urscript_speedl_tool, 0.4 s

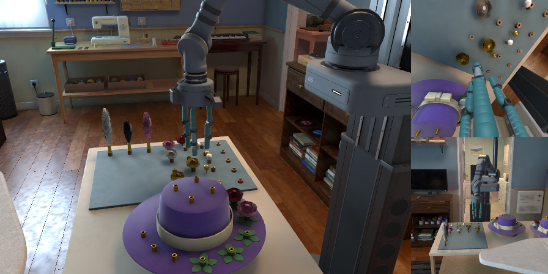R -26 440 920, 1 100 0, 15 0 99, 51. Camera 1336, 0 41 91, 100 0 0

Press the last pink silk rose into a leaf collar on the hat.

speedl(in_tool([0.150, 0.211, 0.033, 0.00, 0.00, 0.00]), a=5)
rq_move(154)
